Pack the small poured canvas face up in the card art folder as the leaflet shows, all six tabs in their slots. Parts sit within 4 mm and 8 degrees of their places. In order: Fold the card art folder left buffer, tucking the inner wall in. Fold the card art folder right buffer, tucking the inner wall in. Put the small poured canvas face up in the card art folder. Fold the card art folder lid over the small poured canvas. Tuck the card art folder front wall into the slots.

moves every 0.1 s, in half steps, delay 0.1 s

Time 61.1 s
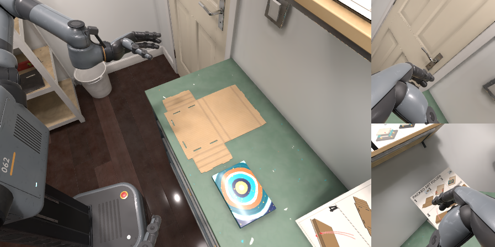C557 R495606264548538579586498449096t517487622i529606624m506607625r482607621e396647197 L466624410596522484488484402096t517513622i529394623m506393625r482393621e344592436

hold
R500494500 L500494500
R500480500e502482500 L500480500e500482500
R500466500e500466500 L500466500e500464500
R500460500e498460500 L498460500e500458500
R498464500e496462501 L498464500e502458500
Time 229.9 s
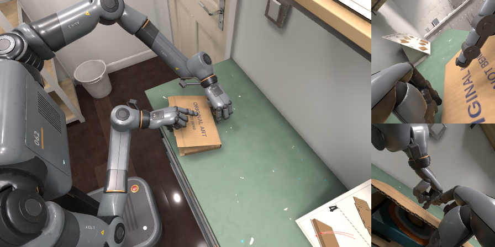C557 R487677368556583506582444510071t517487622i529605624m506543575r487540567e434674276 L521684375516595474451531582000t523456581i524452624m506456575r487460567e434595424

R509424503498500514500m500500499e511494539
R519438503498500514500
R527468504500500510500
R529502505499500508500
R517526503m500501501
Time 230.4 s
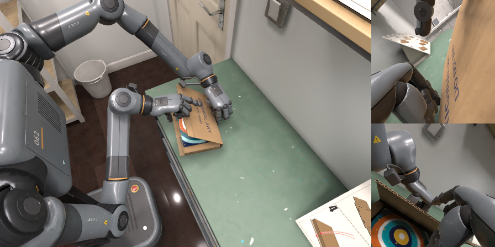C557 R491662369545589505589455511071t517487622i529605624m506543574r487540567e436672285 L521684375516595474451531582000t523456581i524452624m506456575r487460567e434595424

R502534500
R491534497
R489532498
R493530497 L496498501
R496526499 L494496499
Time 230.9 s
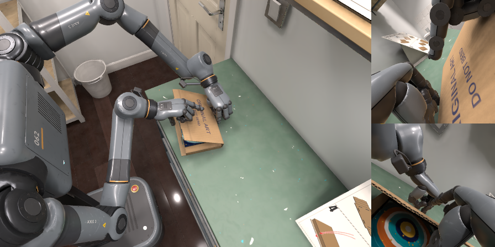C557 R491670369543590505589456511071t517487622i529605624m506544575r487540567e434673283 L521684375516595474451531582000t523456581i524452624m506456575r487460567e434595424

R494522501 L494494499
R494520499m500499501 L494494499
R496514499 L494496499
hold
hold
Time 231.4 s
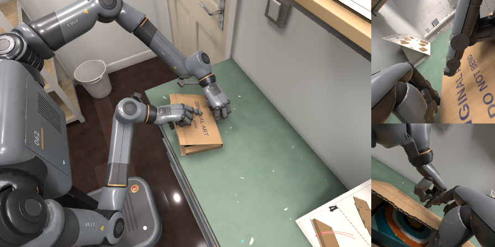C557 R490676369543590505589456511071t517487622i529605624m506544575r487540567e432674280 L519683375516595474451531582000t523456581i524452624m506456575r487460567e433594426

hold
R494472499500500498500
R487442496501500496500e510496512
R489432498501500496500m500501500
R498432500
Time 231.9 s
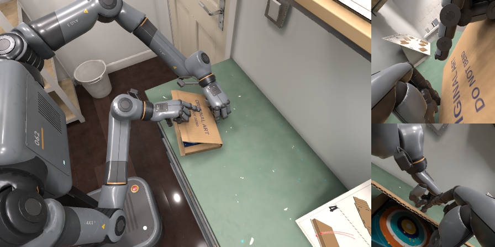C557 R488668368545589505588455511071t517487622i529605624m506543575r487540567e433673282 L519683375516595474451531582000t523456581i524452624m506456575r487460567e433594426

R502432502500500498500m500501499
R502438500
R502462500
Rm500499500
hold
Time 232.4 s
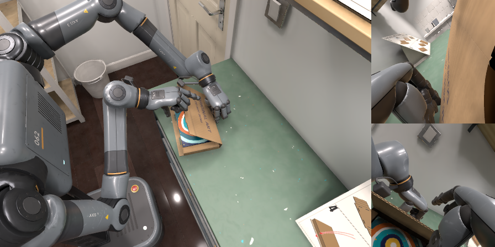C557 R489653369546589505588454511071t517487622i529605624m506544575r487540567e436671289 L519683375516595474451530582000t523456581i524452624m506456575r487460567e433593426

hold
R516468501501504494500
R535438504500506490500e551476526
R542442507500506488500e566468519
R544460507500508488500e549476512
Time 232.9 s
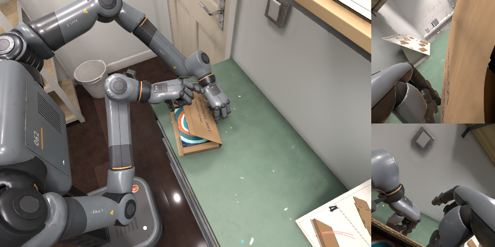C557 R494645369551586504586449508071t517487622i529605624m506543575r487540567e441669292 L519683375516595474451530582000t523456581i524452624m506456575r487460567e433593426

R539478505501506492500e528484507
R531494505501504494500e516492501
R525504504501502494500
R519510503501500496500
R510508500
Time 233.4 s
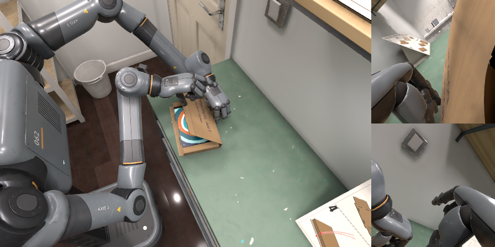C557 R503641371557582502582443504071t517487622i529605624m506543575r487540567e449664294 L519683375516595474451530582000t523456581i524452624m506456575r487460567e433593426

hold
hold
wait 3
R498498500
hold
hold
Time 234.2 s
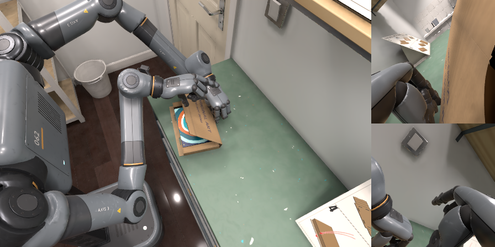C557 R504642371557582503582443504071t517487622i529605624m506543575r487540567e449665293 L519683375516595474451530582000t523456581i524452624m506456575r487460567e433593426

hold
R498506498
R494514499
R491518497
R487518498
R481522497
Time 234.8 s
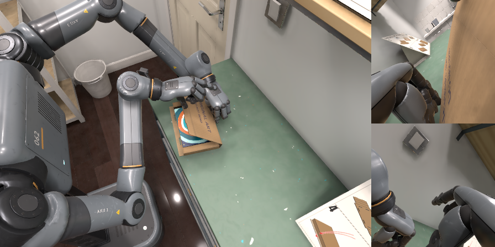C557 R503645371557582503582443504071t517487622i529605624m506543575r487540567e448666292 L519683375516595474451530582000t523456581i524452624m506456575r487460567e433593426

R479528495 L500500500
R477532494500500502500
R475538494499500504500
R477542496499500506500
R481542497499500506500
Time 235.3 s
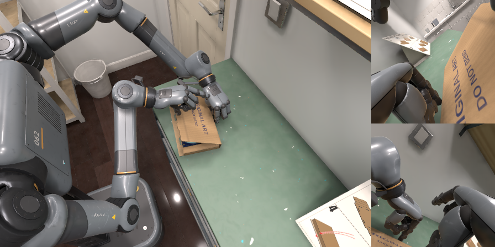C557 R496654369555583503583445505071t517487622i529605624m506543575r487540567e444669288 L519683375516595474451531582000t523456581i524452624m506456575r487460567e433594426

R485540496501500506500
R487540496501500506500
R487540498499500504500e492506487
R490538500499500504500e496504489
R494530499499500504500
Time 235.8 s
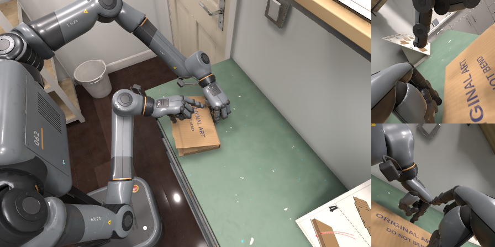C557 R492665368551586502586449505071t517487622i529605624m506543575r487540567e439671284 L519683375516595474451531582000t523456581i524452624m506456575r487460567e433594426

R496526499501500504500
R496524499 L500500500
R496522499500500502500
R498518498498500502500
R498516500498498502500
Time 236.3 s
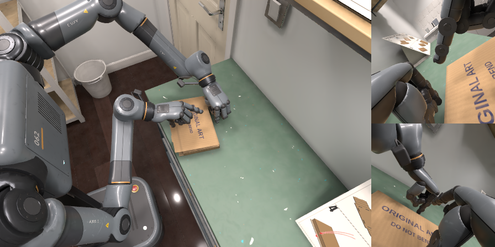C557 R491672368548588502587452505070t517487622i529605624m506543575r487540567e437672282 L519683375516595474451531582000t523456581i524452624m506456575r487460567e433594426

R498514500500498502500
R498514500500498502500
hold
R500506500
Rt500498499
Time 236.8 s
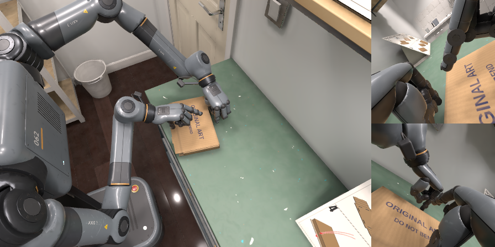C557 R490674368547588503588453506069t517489622i529605624m506543575r487540567e437672281 L519683375516595474451531582000t523456581i524452624m506456575r487460567e433594426

hold
Rt500497499 L500498500
L498484498
L494470499e492470503
Rt500497499 L486478498
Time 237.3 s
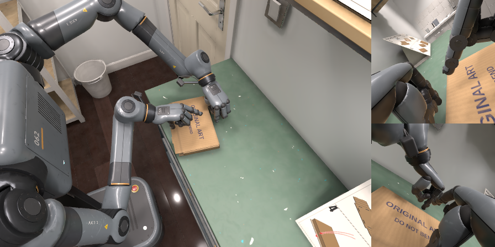C557 R490674368546589503588454506069t517488622i529605624m506543575r487540567e437672281 L519681375516595474451531582000t523456581i524452624m506456575r487460567e432593426

Rt500496499 L481494495
L487506498
L494514499
L498516500
L500514500
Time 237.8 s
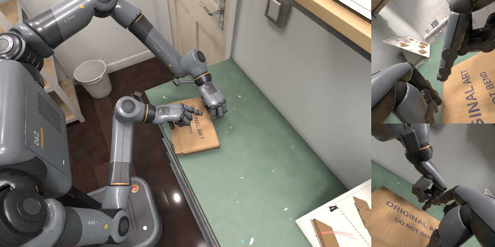C557 R490675368546589503588454506071t517487622i529605624m506543575r487540567e437672281 L516681374516595474451531582000t523456581i524452624m506456575r487460567e430590428

hold
R502502500500500500500
R502498500500500502500
R502494500500500502500
R498496500498498502500 Li500501500
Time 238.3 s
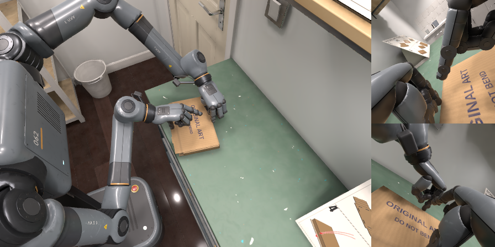C557 R490674368545589503589455506072t517486621i529605624m506543575r487540567e436672281 L516681374516595473451531582000t523456581i524452624m506456575r487460567e430591428

R496498501t501500500
R494502501500498502500 L500510500
R494506499 L500510500
R498510498
R500510500t500500499 Li500501499
